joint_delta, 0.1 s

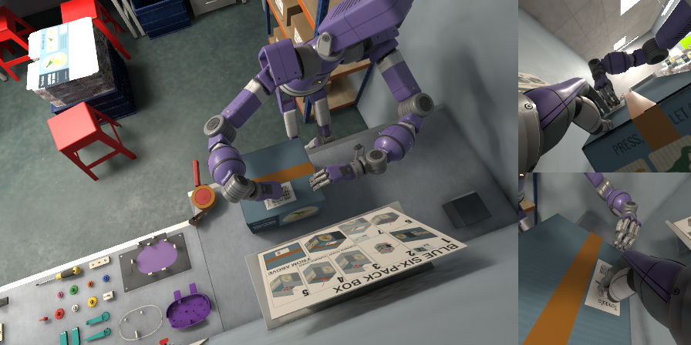R joints 82 68 -32 81 109 -102 -63, 455 -382 1064, -2 0 -100, 19 98 0, 0, tips 13 43 123, 20 50 125, 4 50 124, -13 51 122. L joints 95 14 -74 83 133 -31 -63, 476 -217 1072, -4 -72 -69, 4 69 -72, 14, tips 15 -33 124, 21 -63 125, 4 -62 125, -13 -63 122. Torso joints 437. Base. Camera 740 -450 2097, -34 5 -94, 35 93 -8

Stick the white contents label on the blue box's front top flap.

R492488499535497522534501t504512495i499492497m500497498r500501500 L498498501497500499497506t499506500i500501501m500500500r500500500 B500500500
